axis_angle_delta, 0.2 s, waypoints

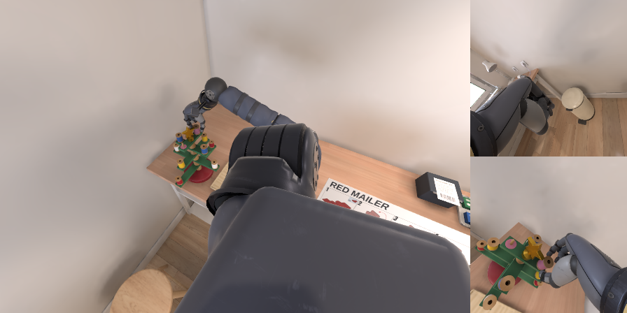R 408 -547 264, 0 0 -100, 99 -13 0, 21, tips 15 22 124, 15 72 125, 7 43 72, -10 41 62, -21 39 56. L 338 410 118, 23 12 -97, -88 -41 -26, 0, tips 21 -44 80, 18 -48 125, 6 -43 74, -10 -40 66, -22 -39 60. Base. Head -71 52. Camera 74 -71 785, 20 -58 -79, -95 -32 0

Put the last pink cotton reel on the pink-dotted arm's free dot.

right position: 0.0 0.0 1.2; rotation: 0.22 -0.56 0.80 0.1; thumb: 0.0 0.0 0.0; index: 0.0 -0.1 0.0; middle: -0.1 0.0 0.2; ring: 0.0 0.0 0.2; little: 0.1 -0.1 0.3
left thumb: 0.1 -0.1 0.0; index: -0.1 0.0 0.0; middle: 0.0 0.0 0.1; ring: 0.0 0.0 0.0; little: 0.0 0.0 0.0
base: 0.0 0.0 0.0
